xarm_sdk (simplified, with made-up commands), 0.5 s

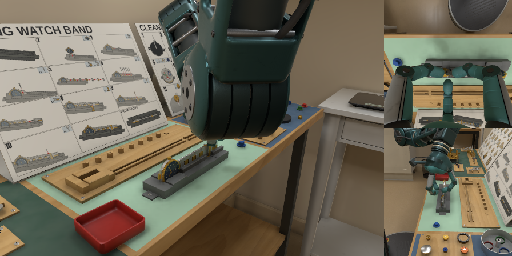R 199 -359 55, 0 0 -100, 77 64 0, 18, tips 0 -17 136, 15 9 137, -15 9 136. Base. Camera 88 206 295, 25 -90 -35, -96 -28 3
arm.set_servo_cartesian([199.0, -358.7, 54.8, 180.0, 0.2, 129.4])
arm.set_gripper_position(106)
arm.move_thumb(0.0, -17.0, 136.5)
arm.move_index(15.5, 8.9, 136.6)
arm.move_middle(-15.3, 8.8, 136.3)
base.move(0.0, 0.0, 0.0)

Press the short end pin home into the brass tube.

arm.set_servo_cartesian([199.3, -358.0, 43.1, 180.0, 0.2, 129.5])
arm.set_gripper_position(52)
arm.move_thumb(0.0, -14.5, 134.6)
arm.move_index(10.7, 6.4, 134.5)
arm.move_middle(-10.8, 6.5, 134.2)
